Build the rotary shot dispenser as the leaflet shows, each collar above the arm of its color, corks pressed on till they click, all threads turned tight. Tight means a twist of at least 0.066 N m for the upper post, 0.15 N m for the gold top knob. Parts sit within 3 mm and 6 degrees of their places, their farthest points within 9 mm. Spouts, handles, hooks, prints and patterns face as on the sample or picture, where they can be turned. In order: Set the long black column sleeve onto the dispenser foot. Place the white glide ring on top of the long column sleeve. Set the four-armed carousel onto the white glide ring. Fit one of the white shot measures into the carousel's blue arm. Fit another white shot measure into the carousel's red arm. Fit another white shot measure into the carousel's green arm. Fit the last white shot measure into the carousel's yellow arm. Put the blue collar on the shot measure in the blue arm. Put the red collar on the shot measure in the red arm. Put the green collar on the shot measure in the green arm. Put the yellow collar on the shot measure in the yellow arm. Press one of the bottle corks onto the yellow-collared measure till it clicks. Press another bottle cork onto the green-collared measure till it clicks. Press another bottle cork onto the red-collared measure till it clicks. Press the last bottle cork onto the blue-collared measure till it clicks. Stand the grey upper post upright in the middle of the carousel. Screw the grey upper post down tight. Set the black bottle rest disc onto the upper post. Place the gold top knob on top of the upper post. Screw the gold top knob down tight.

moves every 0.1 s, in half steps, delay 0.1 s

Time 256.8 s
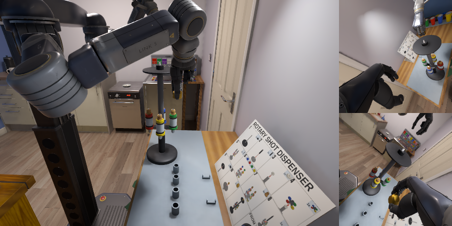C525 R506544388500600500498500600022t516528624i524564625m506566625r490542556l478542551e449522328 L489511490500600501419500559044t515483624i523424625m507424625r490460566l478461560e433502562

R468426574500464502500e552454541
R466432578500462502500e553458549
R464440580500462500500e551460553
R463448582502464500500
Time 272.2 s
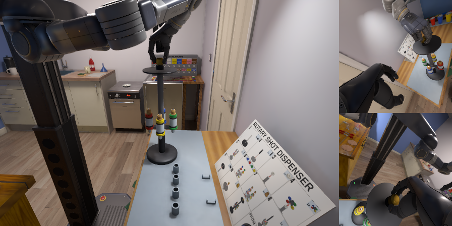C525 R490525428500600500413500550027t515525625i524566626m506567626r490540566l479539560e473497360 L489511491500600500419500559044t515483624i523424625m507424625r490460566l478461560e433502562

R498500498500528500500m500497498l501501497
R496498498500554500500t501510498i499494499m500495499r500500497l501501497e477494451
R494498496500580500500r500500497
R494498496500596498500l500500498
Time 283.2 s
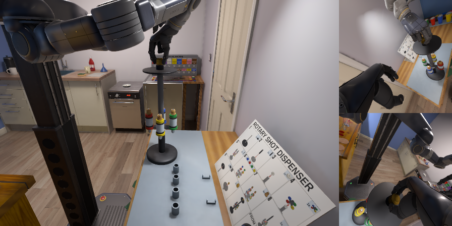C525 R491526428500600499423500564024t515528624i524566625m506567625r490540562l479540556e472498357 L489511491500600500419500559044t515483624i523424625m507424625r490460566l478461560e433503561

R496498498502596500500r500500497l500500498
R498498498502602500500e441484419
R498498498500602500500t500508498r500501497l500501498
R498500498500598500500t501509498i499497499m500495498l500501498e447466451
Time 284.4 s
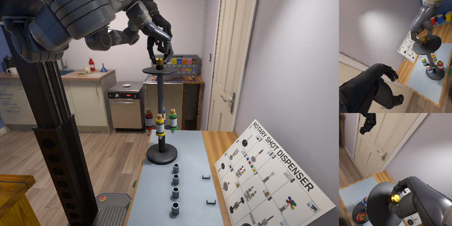C525 R490526428499600500596501528023t516529624i524566625m507568625r490542556l478542551e461491341 L489511491500600500419500559044t515483624i523424625m507424625r490460566l478461560e433503561

R498498496500604498500
R498498496500578498500
R498498494500536500500t498506498i500497499m499496499r500501500
R498498494500508500500
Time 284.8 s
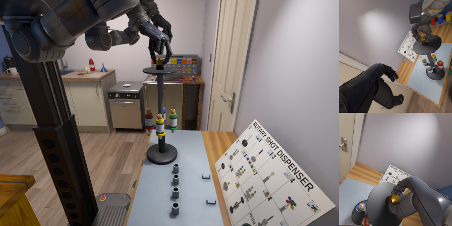C525 R490526429500600500594500465023t516528624i524566625m507567625r490542556l478542551e469482359 L489512491500600500419500559044t515483624i523424625m507424625r490460566l478461560e433503561

Rt499506498i500498499
R496498494t500508498
Rt500504499m500498499
Rt499500500i500499500m500501500
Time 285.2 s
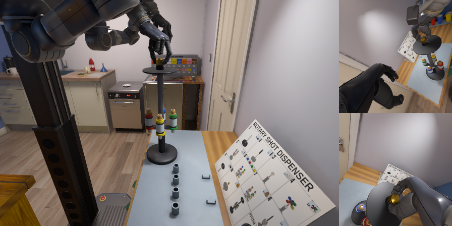C525 R490526428500600500593500464024t516527624i524566625m506567625r490543556l478542551e469482360 L489511491500600500419500559044t515483624i523424625m507424625r490460566l478461560e433503561

R496498496500490500500t499498500i500501500m500502500
R496498496500480500500t499497500i500503500m500503500
R496500494500452502500t500496500i500504500m500504500
R498500496500418502500t500494500i500507500m500505500r500498502l500499502e476546421
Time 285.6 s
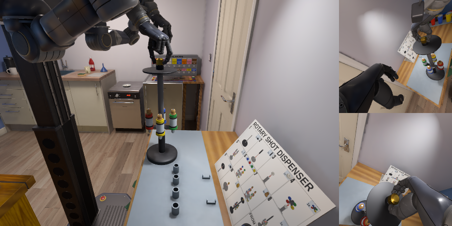C525 R490526428500600499597500475029t515525624i524568625m506569625r490543556l478542551e469482358 L489511491500600500419500559044t515483624i523424625m507424625r490460566l478461560e433503561

R498500496502398500500t500496500r500498504l501498503
R496500498502394500500r500497504l501498506e468580422
R496498498502396500500i499501500r500499506l500499503
R498498498502396500500
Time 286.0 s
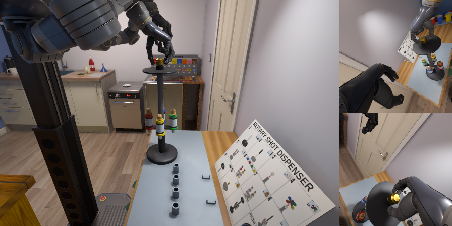C525 R490526428499600499588501548038t515520624i524574625m506574625r490540560l479540555e463495342 L489511490500600500419500559044t515483624i523424625m507424625r490460566l478461560e433503561

R500500500502396500500r500500504l500500502
R500500500500396498500e509558512
R498500500500394498500r500500502
R496498500500392500500l500500502
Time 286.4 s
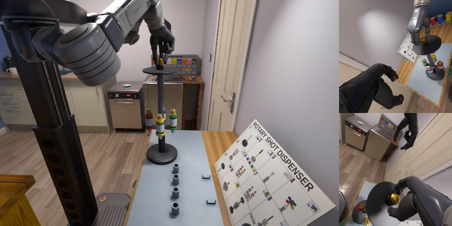C525 R490526428500600500529501596039t515520624i523574625m506574625r490540565l478540558e462512339 L489511491500600500419500559044t515483624i523424625m507424625r490460566l478461560e433503561

R496500500500392500500
R498500500500390498500e542488566
R498500500500390498500e537446560
R496498498500390500500l501499501e529416558
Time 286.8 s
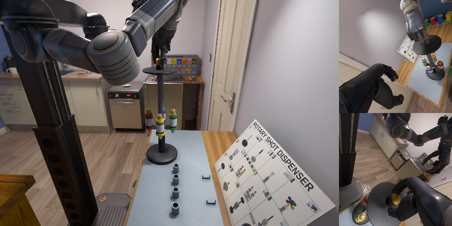C525 R490526428500600500449500586039t515520624i523574625m506574625r490540566l478540559e470515351 L489512491500600500419500559044t515483624i523424625m507424625r490460566l478461560e433503561

R496498498500408500500e521422555
R498498498502452500500
Re503488510
R498498496
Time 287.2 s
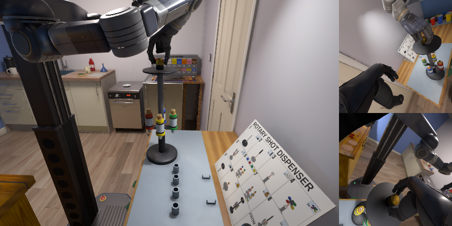C525 R490526428499600500413499548039t515520624i523574625m506574625r490540566l479539560e474501361 L489511491500600500419500559044t515483624i523424625m507424625r490460566l478461560e433503561

R498500496500500498500
hold
Rt500507500i500494500m500494500
Rt500512500i500489500m500488500e498492498
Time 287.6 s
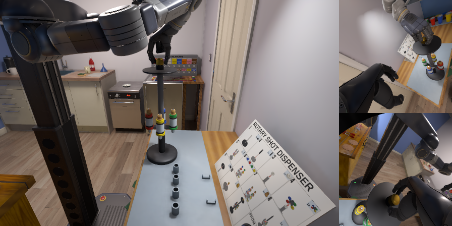C525 R490526428500600500412500548038t515520624i523574625m506574625r490540566l479539560e474500361 L489511491500600500419500559044t515483624i523424625m507424625r490460566l478461560e433503561

R496500498500502500500i500489500
Rt500502500i501500500m500499500l500500499e496486494
R498500496500502500500t501506498i500501499m500500498r500500498l500501498
R498500496500504500500t501511497i499499499m500498498r500500497l501500497
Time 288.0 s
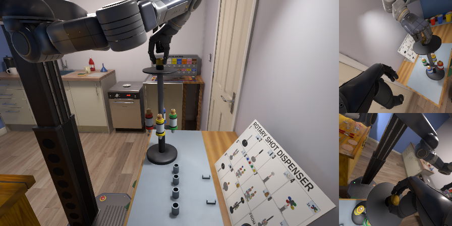C525 R490526428500600500413500549026t515526625i524567625m506567626r490540566l479539560e474498360 L489511491500600500419500559044t515483624i523424625m507424625r490460566l478461560e433503561

R496500498500514500500i499497499m500496498l501500497
R496498498500536500500t501510497i499494499m500494498r500500497l501500497e486496469
R496498498500562500500r500500497
R494498496500584498500l500500498
